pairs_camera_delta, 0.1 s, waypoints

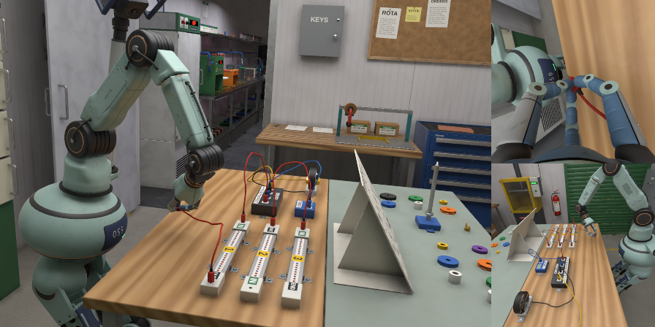R -206 132 1358, -40 56 72, 28 83 -49, 5, tips 0 -8 144, 12 3 145, -12 3 145. Base. Camera 561, 5 -97 -25

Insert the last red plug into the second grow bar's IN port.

position x=+18 y=-13 z=-19 rotation rx=-5.4 ry=+2.8 rz=+0.7 grip=-5 thumb thumb_x=+0 thumb_y=+7 thumb_z=-4 index index_x=-18 index_y=-6 index_z=-10 middle middle_x=+20 middle_y=-7 middle_z=-12 | base forward=+0 left=+0 turn_left=+0.0
